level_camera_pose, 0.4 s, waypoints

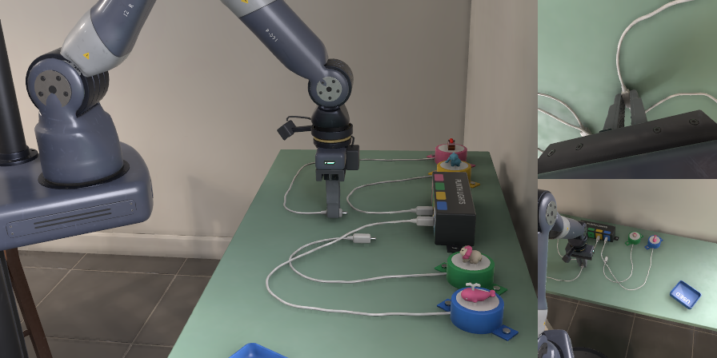R 86 476 1043, 0 100 0, 17 0 99, 12. Base. Camera 492, -2 37 93, 100 6 0
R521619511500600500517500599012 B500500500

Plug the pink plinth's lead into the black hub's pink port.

R524614511500600500517500599000
